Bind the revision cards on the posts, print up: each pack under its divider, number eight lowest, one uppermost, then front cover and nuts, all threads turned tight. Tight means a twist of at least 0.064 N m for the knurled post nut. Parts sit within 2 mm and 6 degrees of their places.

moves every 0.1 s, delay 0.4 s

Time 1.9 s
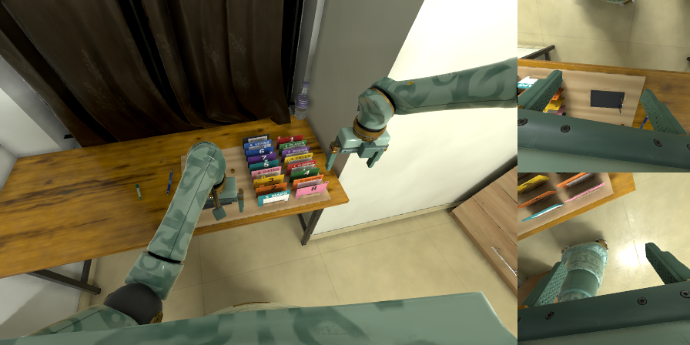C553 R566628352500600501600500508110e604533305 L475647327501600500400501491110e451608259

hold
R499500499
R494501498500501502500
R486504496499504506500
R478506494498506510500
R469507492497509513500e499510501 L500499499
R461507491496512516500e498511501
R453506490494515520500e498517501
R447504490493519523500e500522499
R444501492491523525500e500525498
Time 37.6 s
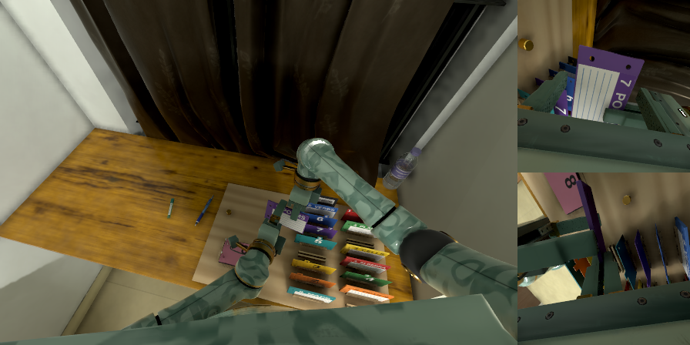C553 R528655325487595472539531586004e577601281 L519657329540530586512405527097e443614242

hold
hold
hold
R501496500 L498500499499500501500
R504490501 L496502498496499502500
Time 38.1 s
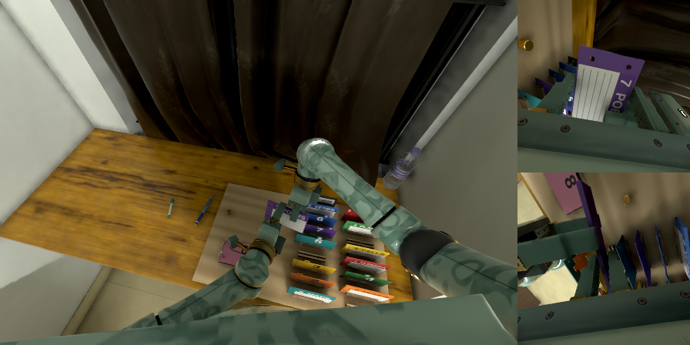C553 R528655325487595472539531586020e577601281 L519657329540530586512405527076e443614242

R510487501501500499500 L493505497492498503500
R518487502503498499500 L489508495488498504500
R526498502506496498500 L486510492485498505500
R533517501509493496500e515507479 L484511491483498506500
R537532500512491495500 L485512491482497506500
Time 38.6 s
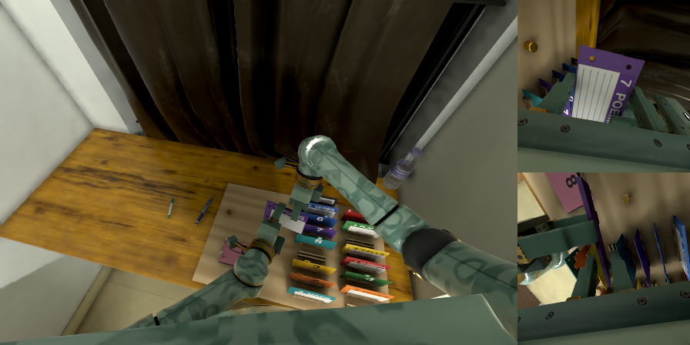C553 R530652325487595472540530587020e579600281 L518658329538536585514407533076e442614241

R540537500514491495500 L484512491481497506500
R537534501514491496500 L484511490481497506500
R529526501511493497500 L485510490481498506500
R519517501507495497500 L484511490482497506500
R508508500 L483511490482497506500
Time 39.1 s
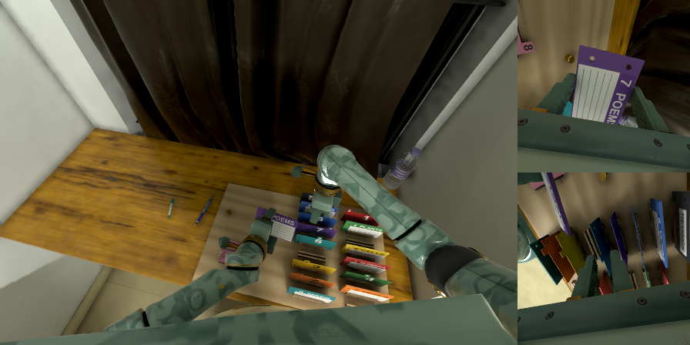C553 R548661326496599489530512595020e589603271 L510664324529564571521423561076e436614243

L483510489482497506500
L484509489482497506500
R500500500 L484509490482497506500
L484509490482497506500
L483509489482497506500
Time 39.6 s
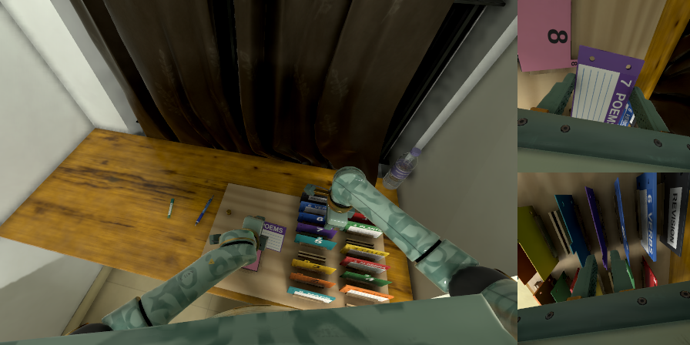C553 R556669327500600500522500597020e594604265 L501670319518587546525450583076e436613246

L483508489482497507500
L485508490483498506500
L489508491486498505500
L492507494491498503500
L495504497495499502500
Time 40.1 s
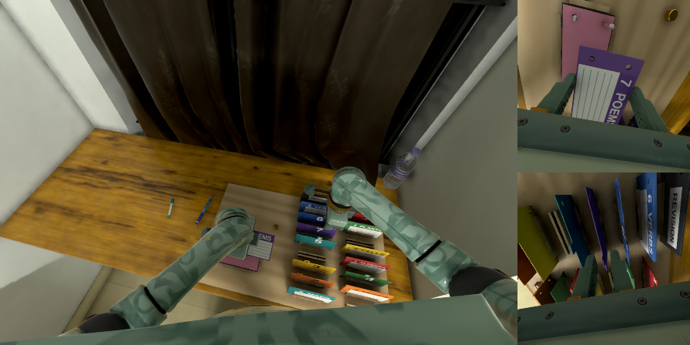C553 R556670327500600500522500597020e594604265 L492675313506599516524483596076e441612250

L498502499
hold
hold
hold
R500501499 L496501500
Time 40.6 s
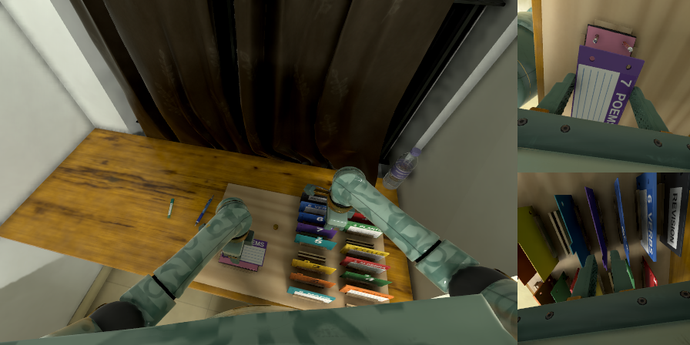C553 R556669327500600500522500597020e594604266 L488678311501600500522500598076e445611253

R500503499 L492501501
R500511499501500500500 L490501502
R500518499 L490501502501499499500
R500524498 L493503501
R500525499 L498506500500500500500
R500521500 L499511500
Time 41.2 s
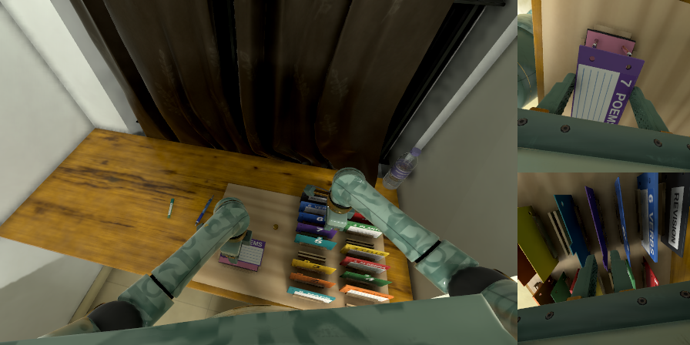C553 R556672327500600500522500597020e593604265 L486679311501600500522500597076e443611253

R500513500 L500515500
R500506500 L500519500
R500501500500500500480 L500522499
L500519499
L500514500
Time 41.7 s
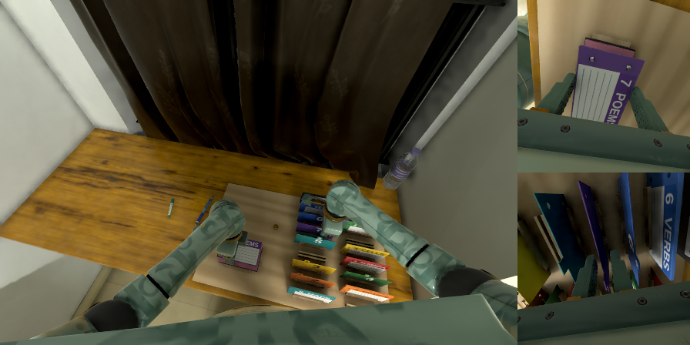C553 R556683326500600500522500597020e589605265 L484684311501600500522499598076e442611254

L500507500
R500500499 L500502500500500500516
hold
hold
hold
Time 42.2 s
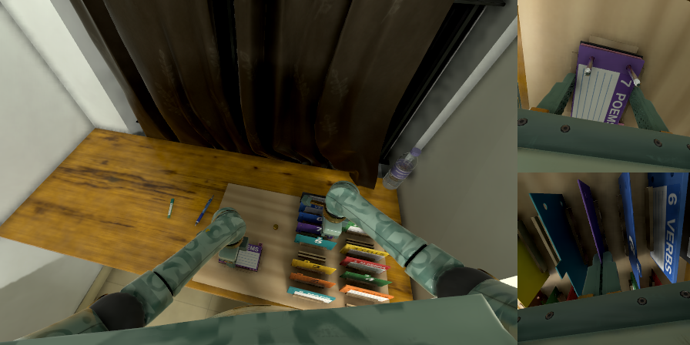C553 R556683326500600500522500597001e589605266 L484692311501600501522499598076e444610256

R500499499 L500499499
R500493499 L500496500501500500500
R499485500 L502491500502500499500
R499472500 L506485502506501498500
R500460500 L509481504510502496500
R499453499500501500500 L513480505514502495500
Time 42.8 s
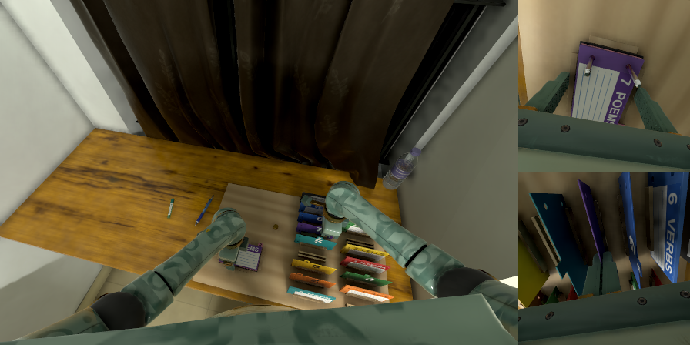C553 R557682326500600500523500597001e590605265 L484692311501600501522499598092e444610256

R496453500499501501500 L516483505517502494505
R491463500497502501500 L518484506518503494500
R487475500495503501500 L517484507518503494500
R483487500494503502500 L516484507518503494500
R481495500494504502500 L517483507518503494500
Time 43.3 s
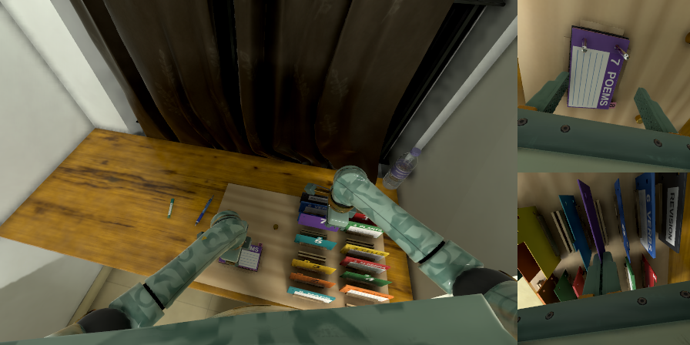C553 R555662326499600500523500597001e596603265 L490683314509597521524477594097e438612249

R481499499494504502500e483504509 L517483506518503494500
R481499499494504502500 L517482506518503493500
R481499499494504502500 L517482505518503493500
R481499499494504502500 L516482506518502494500
R481499499494504502500 L517482505518502494500
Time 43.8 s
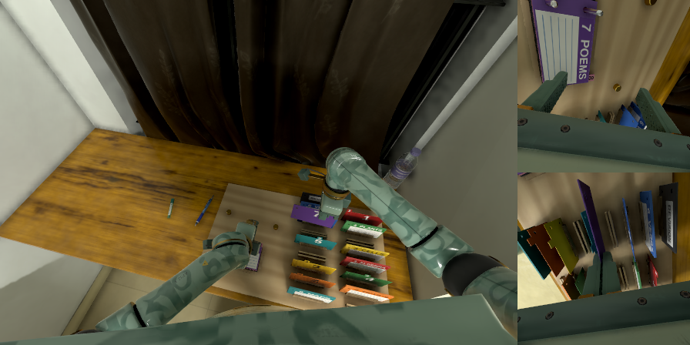C553 R547655326496599490529510595001e590603271 L499674317521584551524445580097e434614242

R481499499494504502500 L517482505518503494500
R481499499495503502500 L516481505519503494500
R481500499495503502500 L516481505519502494500
R483499499495504502500 L515481504517502494500
R486499499496503502500 L514483503516503495500e510501492
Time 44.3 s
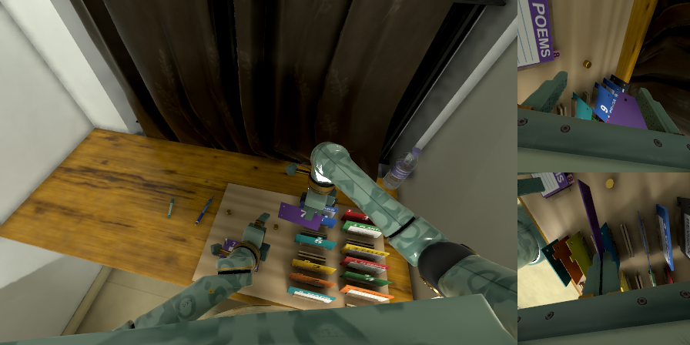C553 R538655325492598481535521591001e584603276 L507665320531562572520422559097e434614237

R490499500497502502500 L510488502512502496500
L506492501507501498500
R498499500
hold
hold
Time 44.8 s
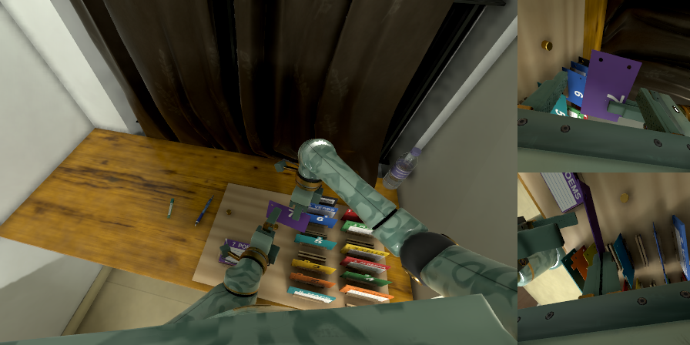C553 R528655325487595472540531587001e576602280 L515655322540533586513406530097e440615231

hold
L502501504501500500500
L504502509
L507503514
L507505516
L506504512
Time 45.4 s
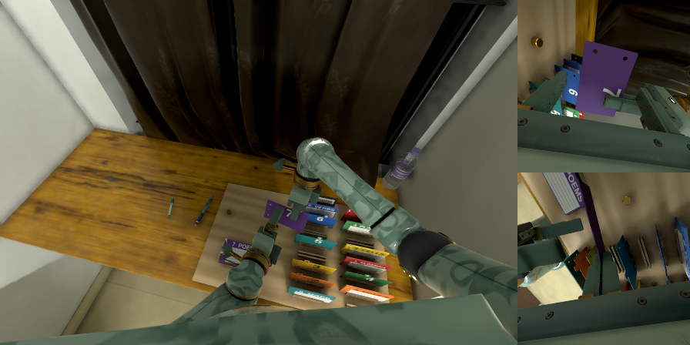C553 R528655325487595472540531586001e576602280 L516654323540530586512405528097e441615231

L503502507
hold
L500500501
L500500500500500500476
hold
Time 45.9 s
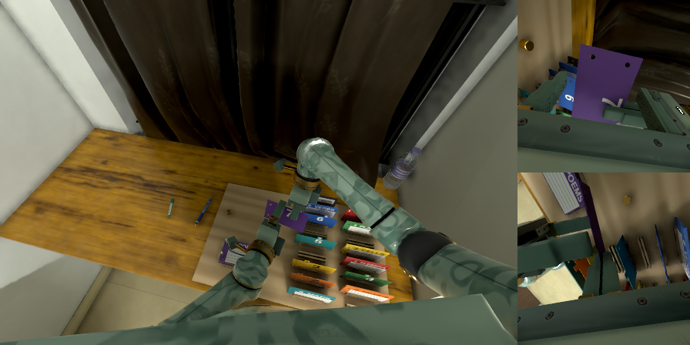C553 R528655325487595472540531586001e576602280 L519656329540530587512404527097e446615237

hold
hold
R500500500500500500519
hold
hold
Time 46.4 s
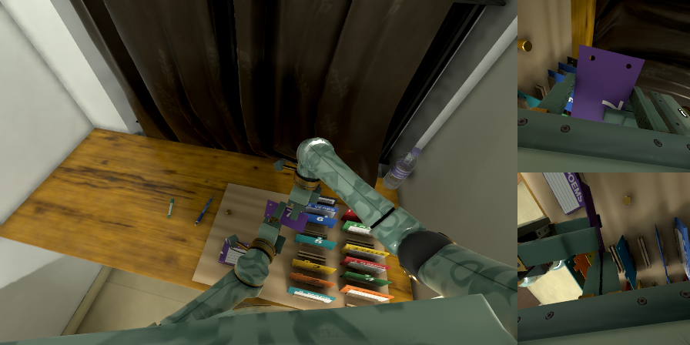C553 R528655325487595472540531586001e576602280 L519657330540530587512404527076e446615237

hold
R501499500 L499500500
R503493500 L497502499498500501500
R507488501 L495504498495499502500
R514486505501499499500 L491506495490498504500
R521489510503498498500e511496501 L487509493485498505500
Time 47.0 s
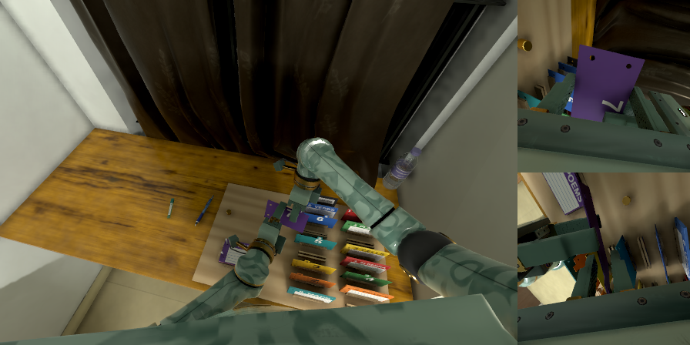C553 R528655325487595472540531586020e576602280 L519657330540530587512404527076e446615237

R528503516507496498500 L485511492483498506500
R535520522509494497500 L484512491482497506500
R538529525511492496500 L485512490481497506500
R539531527512492495500 L485512490481497506500
R539530526512492495500 L484511491482498506500
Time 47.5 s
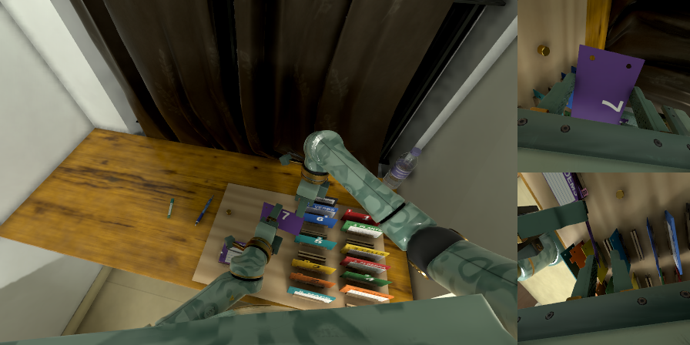C553 R535650328489596475538527588020e581600281 L515660328536546581517411543076e441615238

R535527524511493496500 L484511490482498506500
R525520518509495497500 L484511489482497506500
R515512511506497498500 L484510489482497506500
R507505505503498499500 L484510490482497506500
R502501501 L484509490482497506500
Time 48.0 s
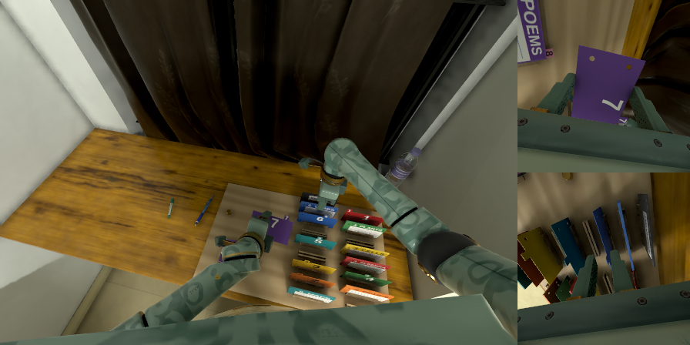C553 R555665342498600493527508596020e585600280 L506666323526574562523433570076e438614241

L483509489481497506500
L484509489481497506500
L484509489482497507500
L484508489483497507500
L486508490485497505500
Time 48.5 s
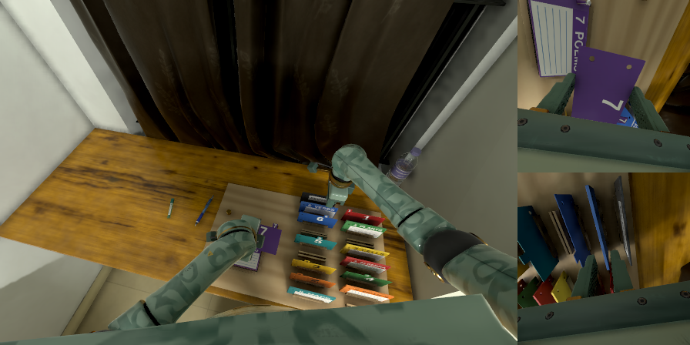C553 R561669346500600500523500597020e586599279 L497672317514593535525463589076e442614244

L489508492488498504500
L493506496493499503500
L497504499
hold
L500500499500500500500
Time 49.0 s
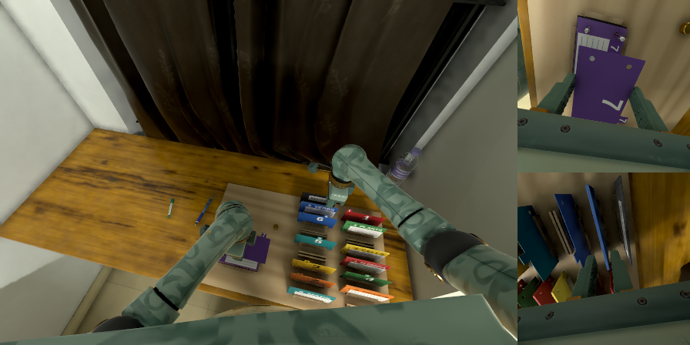C553 R561669346500600500523500597020e586599279 L489677311503600505523494597076e448612249

hold
hold
R500503500 L496501500
R499508500 L492501501499500499500
R499516500 L490501501499500498500
R499523500 L490502501500500498500
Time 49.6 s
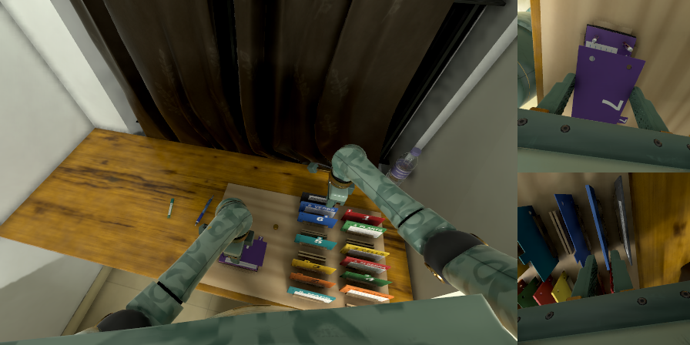C553 R561669346500600500523500597020e586599279 L488678311501600501522499598076e448612250

R500526500 L494504500
R500524499 L498506500
R500516500 L500511500
R500507500 L500516500
R500502500 L500519500
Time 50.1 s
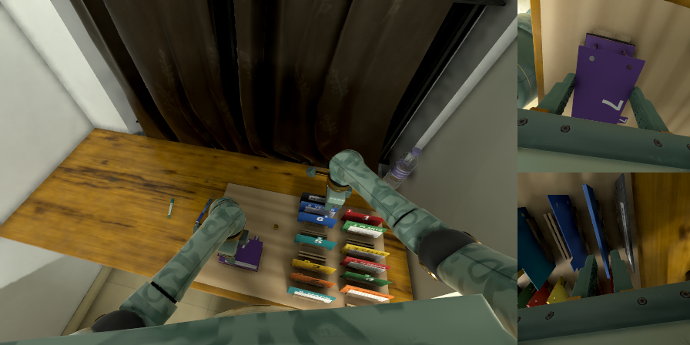C553 R561678346500600499523501597020e582600281 L484679311503600500522499598076e445612250

R500501499501500500480 L499520500
L500515499
L500509499
R500499500 L500504500
L499502500500500500516
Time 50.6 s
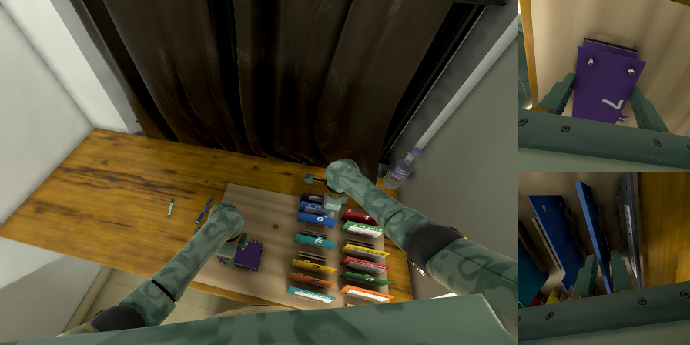C553 R561684346500600500523500597020e580600282 L484687311503600500522499598076e446611252

hold
hold
hold
R500498500 L501498500
R500493500 L501495500
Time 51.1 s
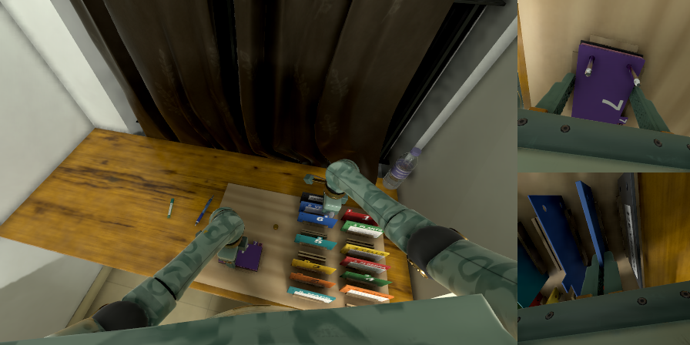C553 R560684346500600500523500597004e580600282 L484691311504600500522499598092e446611253

R501485500 L502491500502501499500
R500472500 L505486502506501498500
R499460500 L509481504510501497500
R498453498499500500500 L514481505514502496500
R496453496498501501500 L516483506517503495504
R490463493497502501500 L517484507518503494500
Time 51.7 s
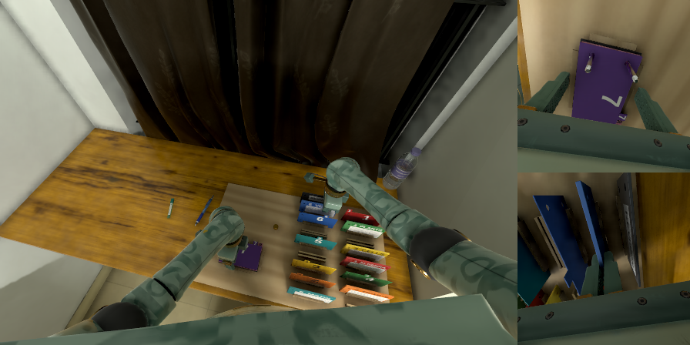C553 R561679346500600500523500597004e583600280 L485688311505600502523497597092e444612251

R485475490495503502500 L517484506518502494500
R480487487494503502500 L517484506518502494500
R478495486494503502500 L517484507518503494500
R477499486494504502500 L517483506518503493500
R477499486494504502500 L517483506519502494500
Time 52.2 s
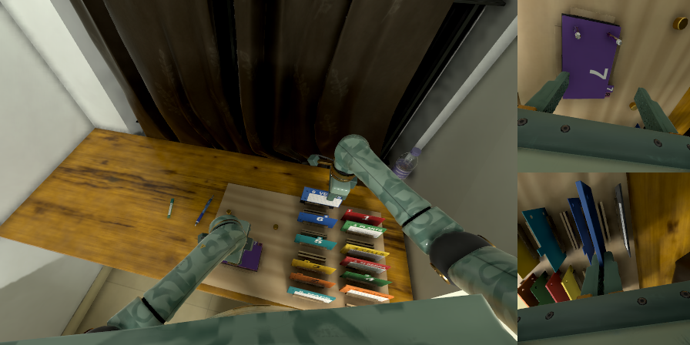C553 R558658344499600498525502597004e588599279 L492679315514594530525468591092e439614242

R478499486494504502500 L517483506519502494500
R478499485494504502500 L517482506518503494500
R478499486494504502500 L516482505518503494500
R477499486494504502500 L516482506518502494500
R478498486494504503500 L516482505518502494500
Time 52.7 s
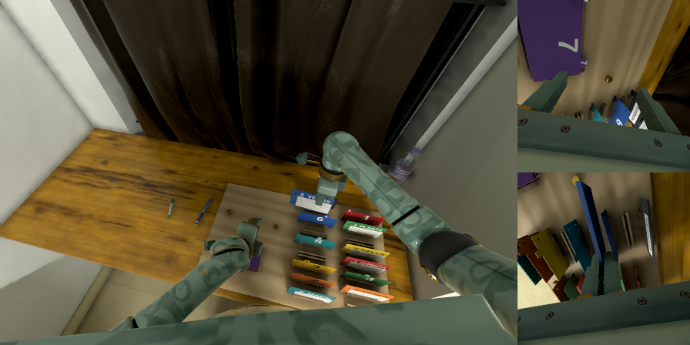C553 R546655337495599487531514594004e583601280 L502670318525577559523436574096e436615235

R479498486494504503500 L516481505519502494500
R480499487495504502500 L515481504518502494500
R484499489495503501500e489503499 L514483503516502495500
R489499493 L510488502511502497500
R495500497499501501500 L506493501507501499500
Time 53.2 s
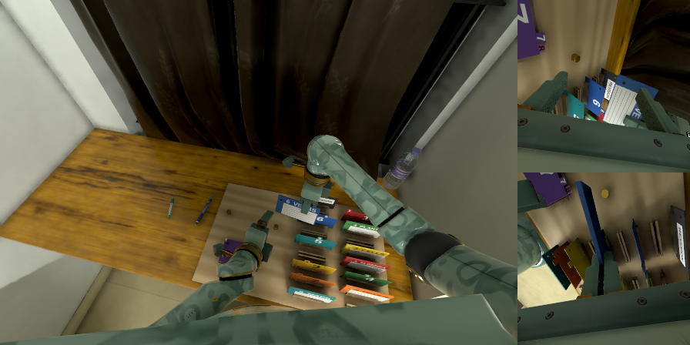C553 R534655329490597477537525589004e578602280 L510660321535551579517414548096e440615229

R498500499
L500499500501500500500
L500499500
hold
hold
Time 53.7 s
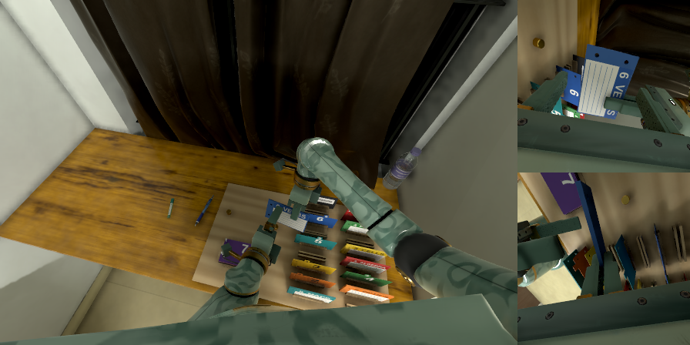C553 R528655325487595472540531586004e575603279 L516654323540531586513405528096e447615224

L502500504
L505501508
L508503513500501500500
L509505516e505499522
L506504513e501499521
L503502507e499499513
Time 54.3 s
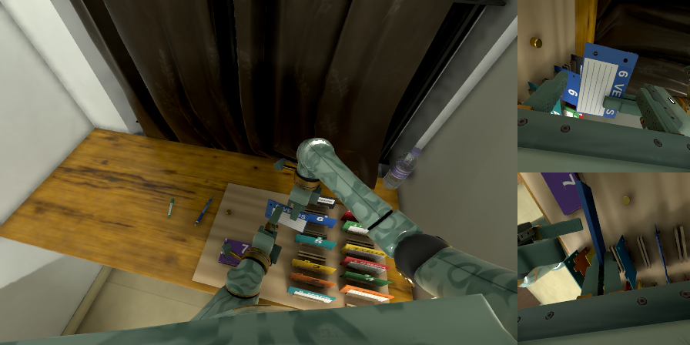C553 R528655325487595472540531586004e574603279 L516654324540530586513405528096e449615226

L501501502e499500506
hold
hold
L500499500501500499500
L500499500501500499477
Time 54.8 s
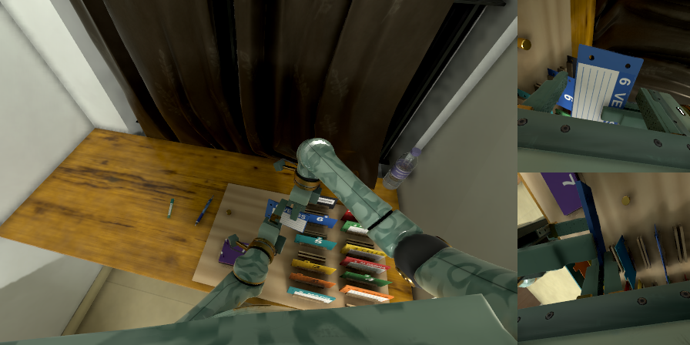C553 R528655325487595472540531586004e574603279 L520656330541530586513405527096e450615233

L500500500500500500500
hold
hold
R500500499500500499516
hold
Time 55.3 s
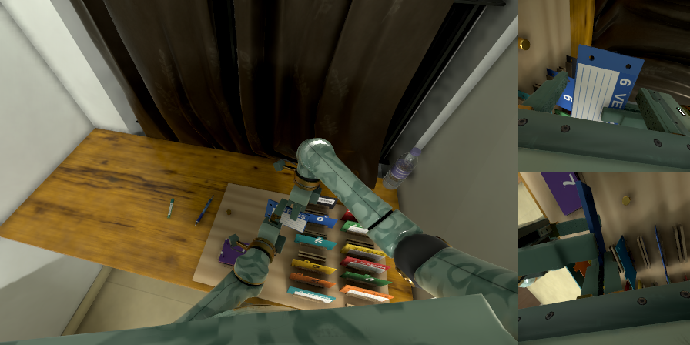C553 R528655325487595472540531586004e574603279 L520656330541529586512404527076e450615233

hold
hold
R500499500
R503493501 L497501499498499501500
R507487502 L494503497494499502500
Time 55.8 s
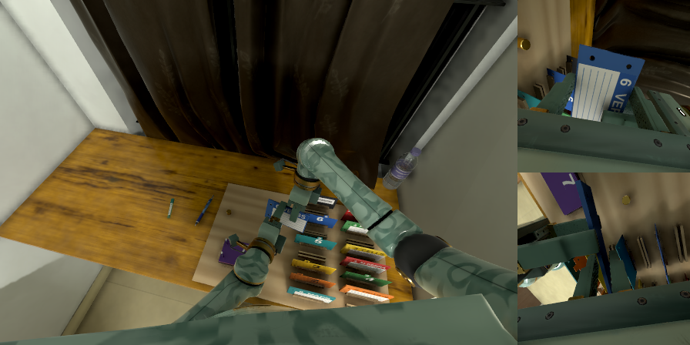C553 R528655325487595472540531586020e574603279 L520656330541530586512404527076e450615233

R514486504501499500500 L490506495490498503500
R522491506504497499500 L487510493486498505500
R530507510507494498500 L485512492483498506500
R535524513510492496500 L485512491482498506500
R539533515513492495500 L485512490481497506500
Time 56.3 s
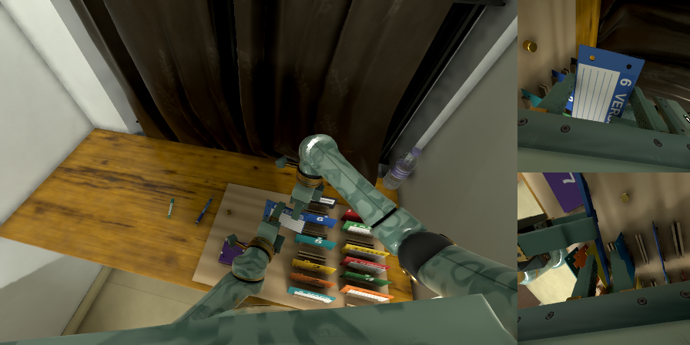C553 R531651326487595473540530587020e578602280 L517658329539538584514407535076e448615233

R540535515514491495500 L484512490481497506500
R537531513512492496500 L484512490482497506500
R529525511510493497500 L484511490482497506500
R517515507507496498500 L484511489482497506500
R507507503 L483511489482497506500
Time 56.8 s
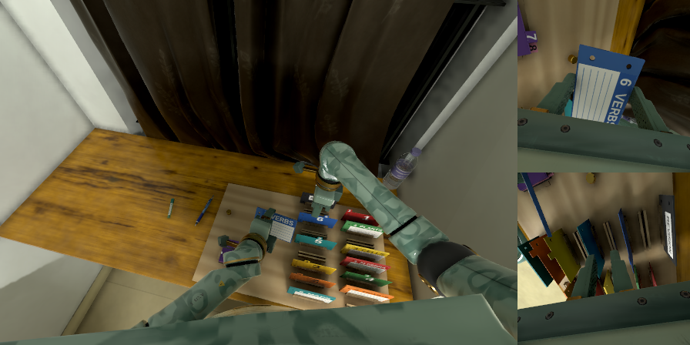C553 R550662333496599490529511595020e585603274 L509664324529567568522426563076e441615237

L483510489482497506500
R500500500 L483509489482497506500
L483509490482497506500
L484509489482497507500
L484509489482497507500
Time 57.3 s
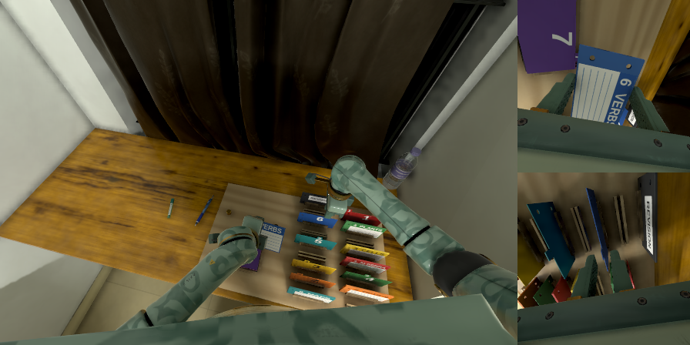C553 R558670336500600499523501597020e589603272 L500670318518588544525453585076e443614240

L484509489482497506500
R500500500500499500500 L486509490485498505500
L489508492488498504500
L493506496493498503500e502497510
L496503498497499502500
